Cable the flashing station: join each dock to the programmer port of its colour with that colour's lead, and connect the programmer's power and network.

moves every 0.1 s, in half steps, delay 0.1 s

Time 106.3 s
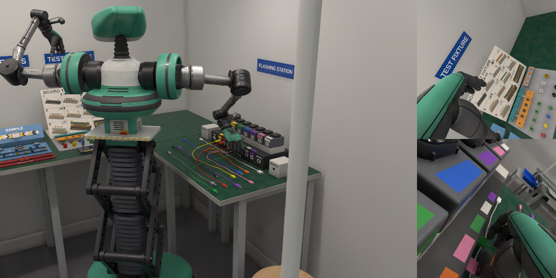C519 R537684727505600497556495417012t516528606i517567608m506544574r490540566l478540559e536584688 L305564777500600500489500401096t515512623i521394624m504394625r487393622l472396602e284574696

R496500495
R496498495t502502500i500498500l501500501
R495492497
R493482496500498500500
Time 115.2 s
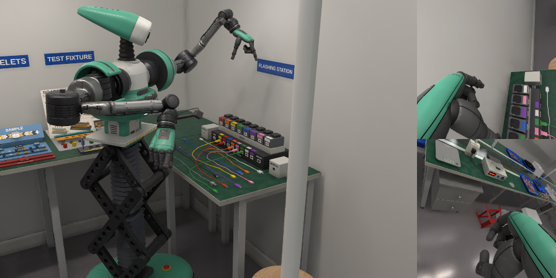C519 R470629544500600500488500401008t518530607i518564608m506544574r490540566l479539560e395574536 L544564738500600500407500536072t515512623i515395624m506456576r489460567l478461563e471574778

Ll501500498
Lr500500499l500499497
L500500500l500500498
L503504499
L506510499503502499500
L511516498506504499500
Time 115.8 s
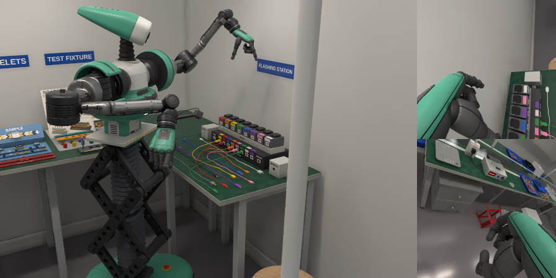C519 R470629544500600500488500401008t518530607i518564608m506544574r490540566l479539560e395574536 L545565737500600500407500536071t515512623i515395624m506457575r490460566l479461560e471574778

L514522497508504498500
L517530496511506498500
L520538494512508496500
L522544492515510495500
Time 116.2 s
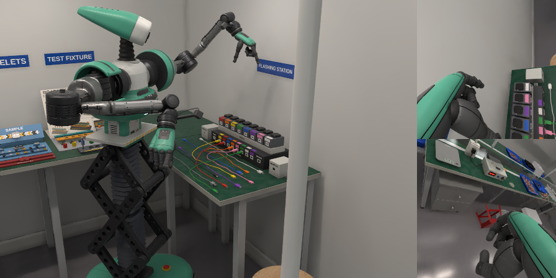C519 R470629544500600500488500401008t518530607i518564608m506544574r490540566l479539560e395574536 L548570737502600508408499540071t515512623i515395624m506457575r490460566l479461560e472575778

Re499500502 L524552489515512495500e504518498
L526558489518514495500e504520498
L529562485520518494500e505522496
L528572482523520494500e505522496
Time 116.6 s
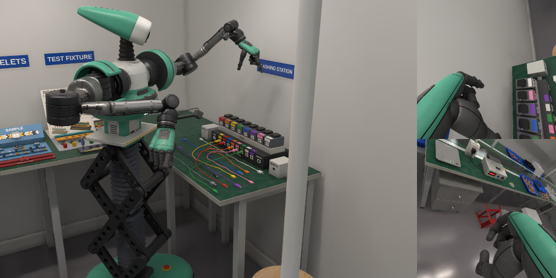C519 R470629544500600500488500401008t518530607i518564608m506544574r490540566l479539560e395574536 L554582735506598520413496549071t515512623i515395624m506457575r490460566l479461560e472579778

L525572476523524491500e506522494
L523586472524526492500e502530497
L522584466525532490500e503528495
L517590459527536491500e503526495
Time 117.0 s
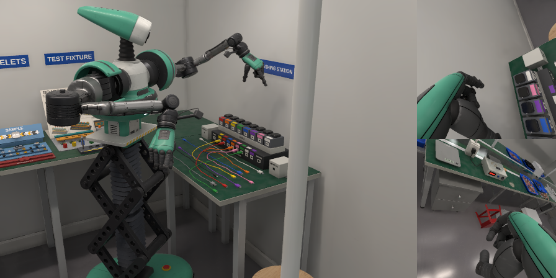C519 R470629544500600500488500401008t518530607i518564608m506544574r490540566l479539560e395574536 L559596731515593533421492561071t515512623i515395624m506457575r490460566l479461560e473583777

L511594450527540491500e504532493
L506594442528544490500e505536492
L500596433526548489500e507536490
L495594423524554485500e505536489
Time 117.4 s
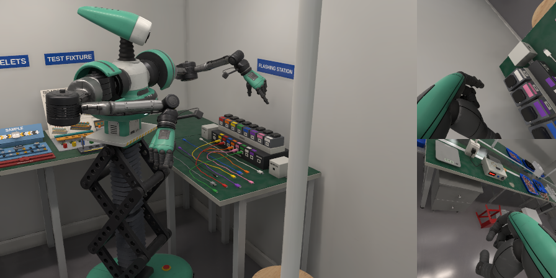C519 R470629544500600500488500401008t518530607i518564608m506544574r490540566l479539560e395574536 L561614721532584544441482578071t515512623i515395624m506457575r490460566l479461560e475589775

L491590411524558477500e502538489
L497574401523562465500e503534488
L517540397517562447500e505526489
L539494406510558433500e503518492
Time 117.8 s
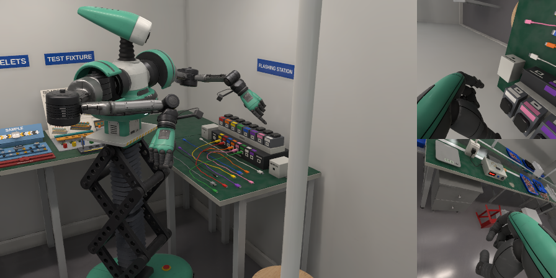C519 R470629544500600500488500401008t518530607i518564608m506544574r490540566l479539560e395574536 L563631699570563535475475594071t515512623i515395624m506457575r490460566l479461560e476596772

L553452422504552424500e500510496
L551422435500550419500e498502499
L540410442502550420500e499498502
L519410445507554423500e499498502
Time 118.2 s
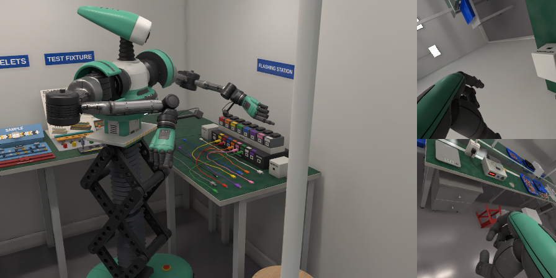C519 R470629544500600500488500401008t518530607i518564608m506544574r490540566l479539560e395574536 L573618685597522509495480598071t515512623i515395624m506457575r490460566l479461560e476598772

L499422447515558429500e499498502
L474446448523562434500
L455476447531564441500e500500500
L438510448540568449500e501502498
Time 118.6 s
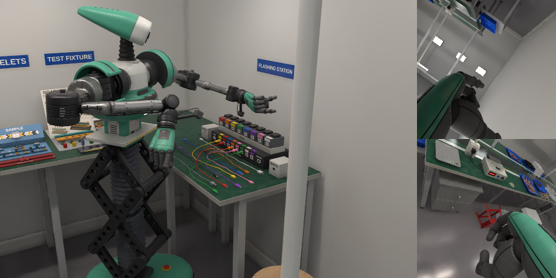C519 R470629544500600500488500401008t518530607i518564608m506544574r490540566l479539560e395574536 L569603671589473463525460588071t515512623i515395624m506457575r490460566l479461560e476597772

L424544451550570456500e505504496
L411576454557574463500e511508490
L397598450561576468500e519516481
L384604440561578472500e530520472
